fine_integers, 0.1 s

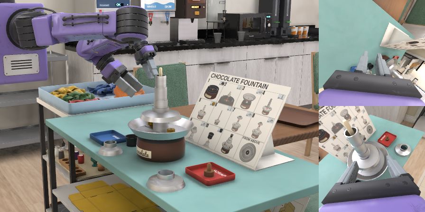R 409 -229 247, 55 -52 -65, -70 -72 -1, 82. L 684 111 229, 9 -53 -84, 15 -83 54, 26. Base. Camera -310 -1543 537, 51 83 -23, 85 -53 0
40862,-22939,24661,24160,-9877,11174,8173,68415,11128,22873,25633,2315,598,2574,0,0,0

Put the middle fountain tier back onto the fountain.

37913,-28320,22181,21796,-13321,9614,8173,68424,11101,22893,25635,2317,607,2574,-1,1,-4
